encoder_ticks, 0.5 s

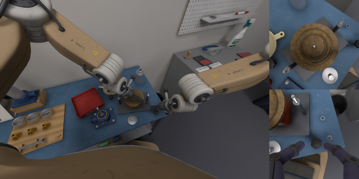R joints 98 13 -121 122 -55 -31 -88, 354 -104 91, 34 18 -92, 20 -97 -12, 39, tips 0 -28 146, 0 28 146. L joints 114 0 -129 115 -44 -19 -95, 394 66 133, 38 -17 -91, -40 -91 0, 126, tips 0 100 128, 0 -99 131. Torso joints 503. Base. Head 7 53. Camera 95 9 604, 59 7 -80, 12 -99 0
3162,2200,676,3431,1420,1697,1043,39,0,-28,146,0,28,146,3341,2052,583,3356,1542,1833,966,126,0,100,128,0,-99,131,503,0,0,2048,2127,2652

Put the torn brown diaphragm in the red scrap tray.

3163,2200,677,3431,1420,1698,1043,39,0,-27,146,0,28,146,3281,2060,598,3308,1524,1815,921,126,0,100,127,0,-101,130,503,0,0,2048,2127,2652
